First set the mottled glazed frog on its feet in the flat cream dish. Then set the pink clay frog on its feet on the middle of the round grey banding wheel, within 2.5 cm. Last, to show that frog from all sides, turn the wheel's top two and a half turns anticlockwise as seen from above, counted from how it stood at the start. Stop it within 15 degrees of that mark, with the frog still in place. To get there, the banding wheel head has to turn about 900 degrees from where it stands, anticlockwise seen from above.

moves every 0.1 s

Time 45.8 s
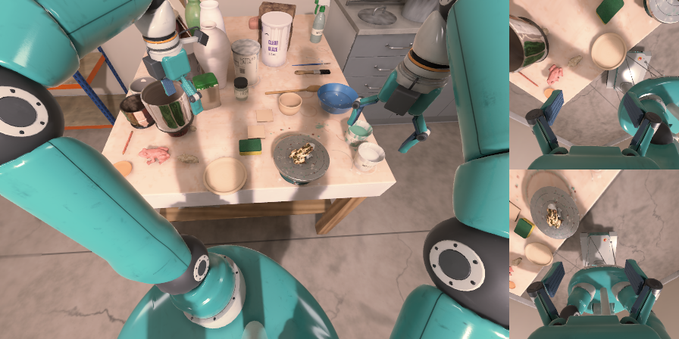C558 R563579321500600500575500434096e555551256 L457586354500600500575500434096e443532284

R500499500 L500499500500500500475
R501499497 L503501500
R503499493 L509503500
R508498485 L520508499500502500500
R512498477 L532514500500503500500
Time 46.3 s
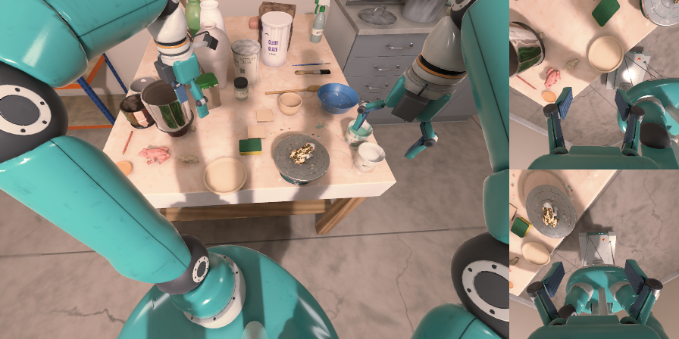C558 R566579316500600500575500434096e557547252 L464590354500600500574500433071e444532285

R516498469 L541519501500504500500
R520499463 L545521501500505500500
R520498463 L547522501500505499500
R517498467 L547522500500505499500
R512499476 L547522501500506499500
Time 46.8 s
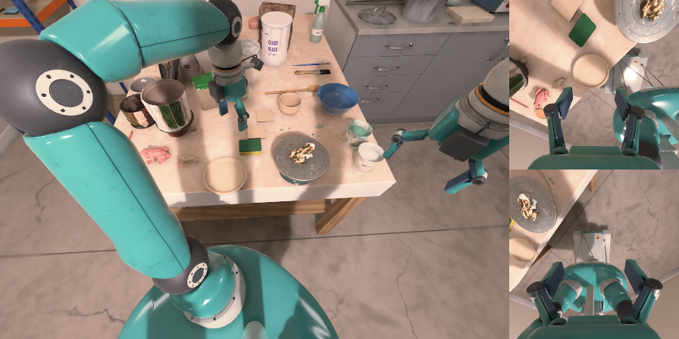C558 R576579298500600500575500434096e564537231 L489602355499600499568500426071e450534294

R508499485 L547522502500506499500
R504498492 L548523502500505499500
L548522501501505499500
R500499499 L547522501501505499500
L547522501500505499500
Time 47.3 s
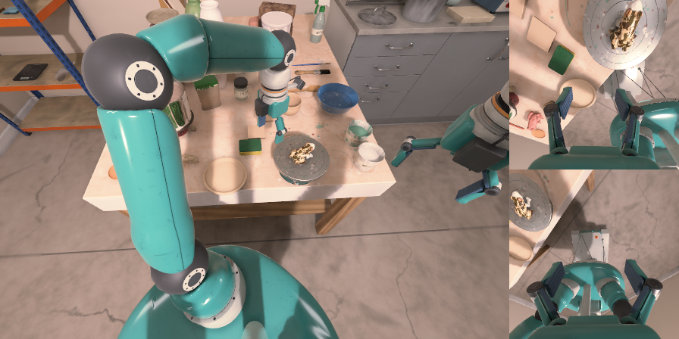C558 R578579295500600500575500434096e565535226 L513614356499600500561500420071e464538306

L547522501500505499500
L548522502500506499500
L545521502500505500500
L542519501501504499500
L533515501501503499500
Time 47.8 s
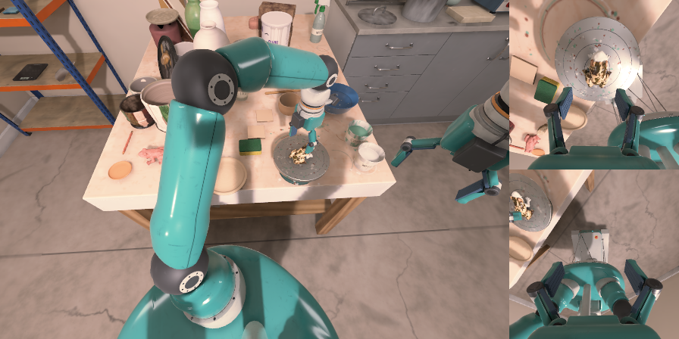C558 R578579295500600500575500434096e565535226 L540627357500600500552500415071e483546315

L521509500500502499500
L510504500
hold
hold
hold
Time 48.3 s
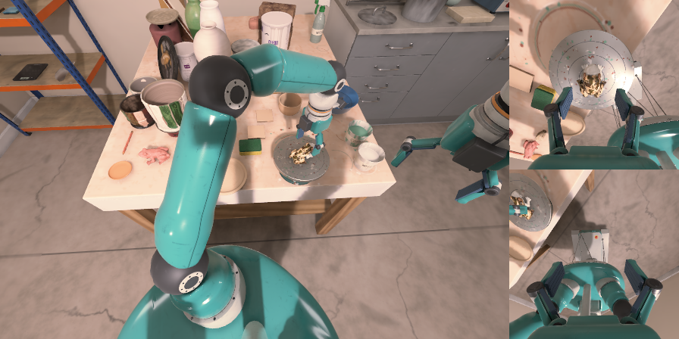C558 R578579295500600500575500434096e565535226 L544629357500600500551500414071e488549317

hold
L500498500
R499497499 L499497500
L499497499
hold
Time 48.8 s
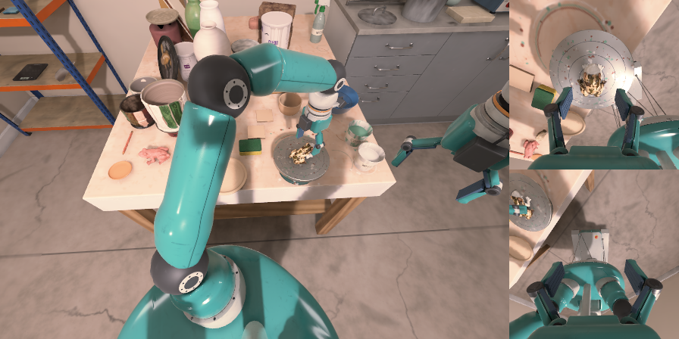C558 R577578295500600500575500434096e565535226 L544629357500600500551500414071e488549317

hold
L500499500
L500502501
L501507502
L501514503500501500500
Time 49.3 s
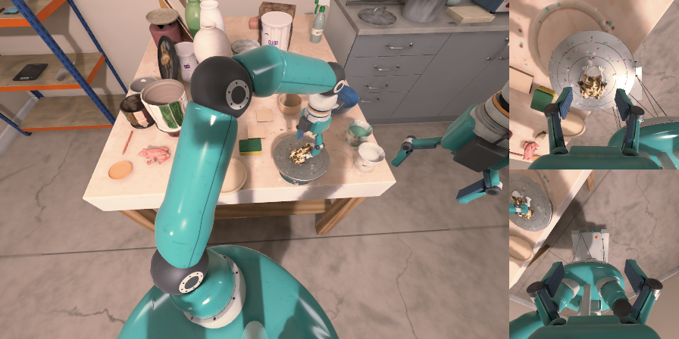C558 R577578295500600500575500434096e565535226 L544630358500600500551500414071e489550317

L502520504
L501523503500501500500
L501523502501501500460
L500517500501500500460
L500509499500500500460
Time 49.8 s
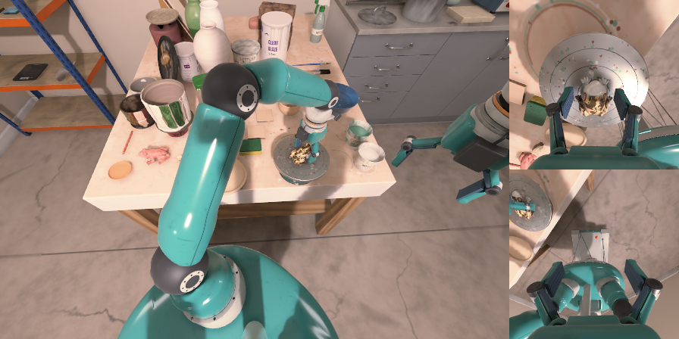C558 R577578295500600500575500434096e565535226 L545643359500600500550500413063e492554321

L499503499500500500460
L499500500500500500460
L500498500500500500490
L500498500500500500490
L500498499500500500490
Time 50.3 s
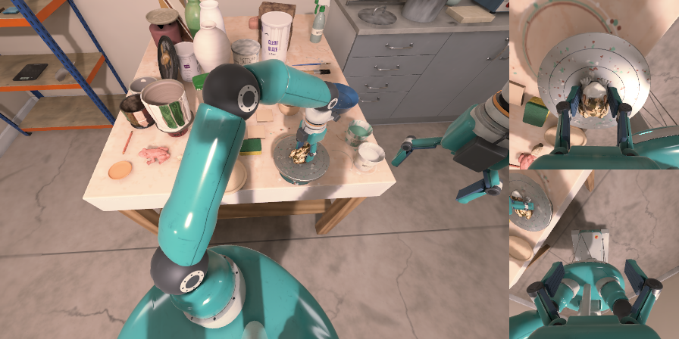C558 R577578295500600500575500434096e565535226 L545643359500600500550500413047e492555321

hold
hold
hold
L499493500
L497486500
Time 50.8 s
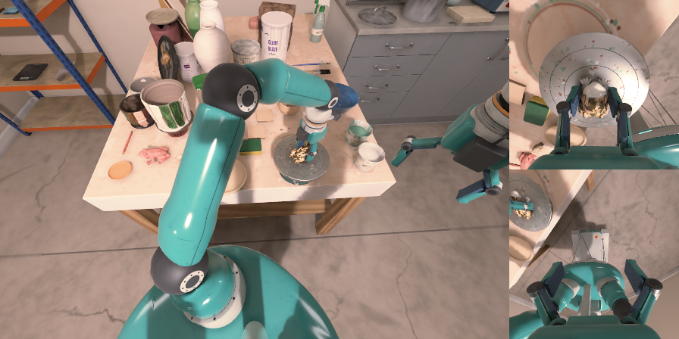C558 R577578295500600500575500434096e565535226 L545642359500600500550500413047e492554321

L487480497
L474480495500501500500
L461487494
L452495493500501500500
L449502492
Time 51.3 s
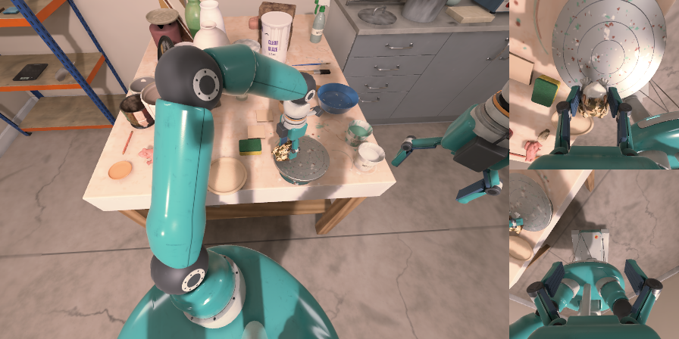C558 R577578295500600500575500434096e565535226 L526636356501600500549500413047e478546316

L449506492500502501500
L450509492
L450510492499501501500
L450511492499502500500
L451512492500502500500
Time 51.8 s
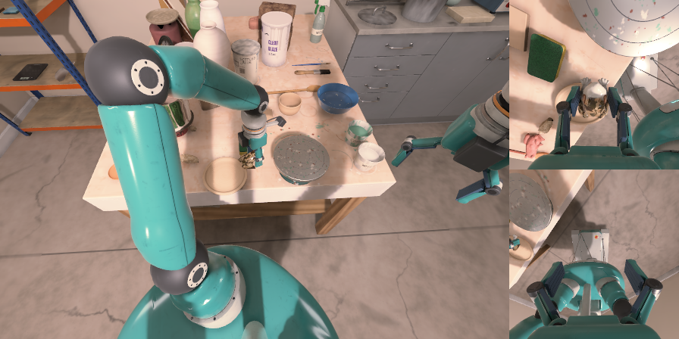C558 R577578295500600500575500434096e565535226 L498642352501600500546499411047e461540310

L452514493
L453516493500501501500
L458519493
L466521494500501501500
L480518497
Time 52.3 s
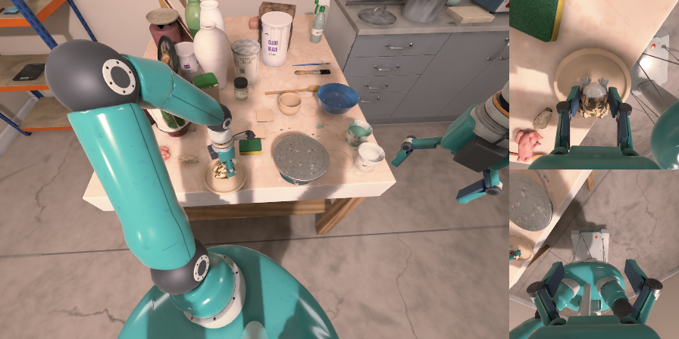C558 R577578295500600500575500434096e565535226 L477653348500600500544500410047e451540308

L492513499
L498506499
L499501499
hold
hold
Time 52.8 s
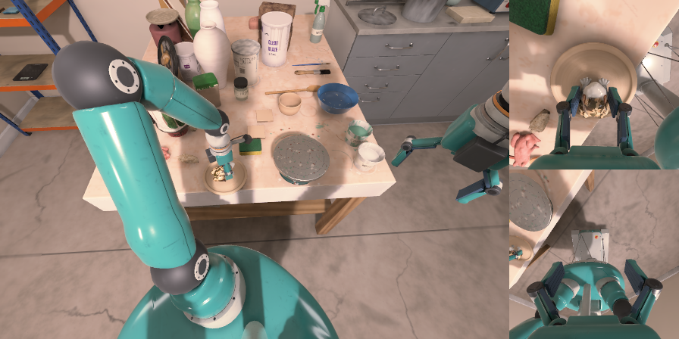C558 R577578295500600500575500434096e565535226 L475656348500600500544500410047e451542310

hold
hold
L500501500
L500504500
L500507500
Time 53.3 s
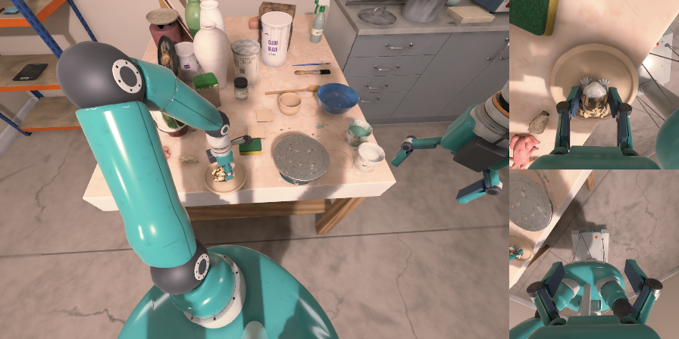C558 R577578295500600500575500434096e565535226 L475657348500600500544500410047e451542311

L500508500
L500507500
L499504500500500500524
L499501499
hold
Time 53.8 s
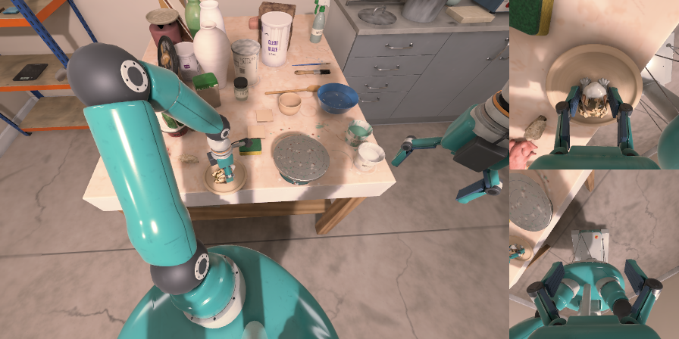C558 R577578295500600500575500434096e565535226 L475661348500600500544500410053e452544313

hold
L500499500
hold
hold
hold
